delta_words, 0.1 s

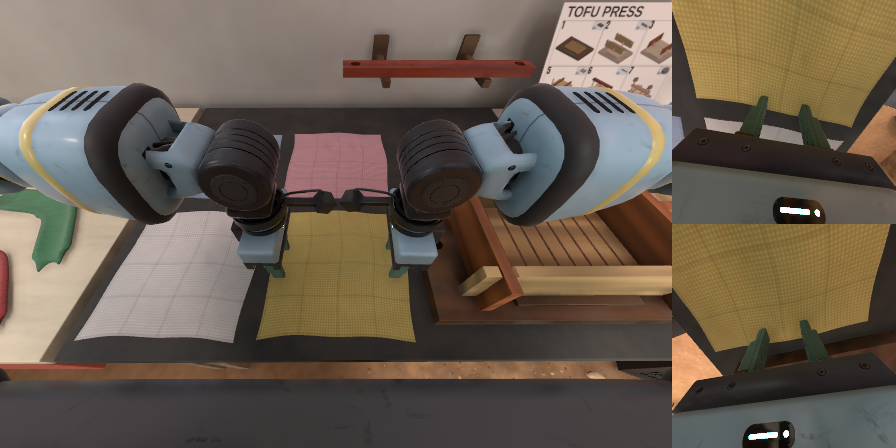R 103 370 185, 0 100 1, 3 -1 100, 44. L -98 371 186, -1 100 -1, -2 -1 -100, 44. Base. Head 0 55. Camera 402, 0 82 57, 100 0 0

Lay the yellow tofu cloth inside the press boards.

R down 13 tipaway 0 L down 14 tipaway 0 B500500500
